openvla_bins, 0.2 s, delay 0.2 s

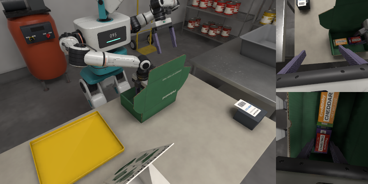R 22 50 987, -2 76 65, 64 51 -58, 59. L 180 -269 1016, 29 90 32, -76 41 -49, 128. Base. Camera 734, 1 -76 -65

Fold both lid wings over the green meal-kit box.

129 112 114 128 128 128 117 128 128 128 128 128 128 255 128 128 128
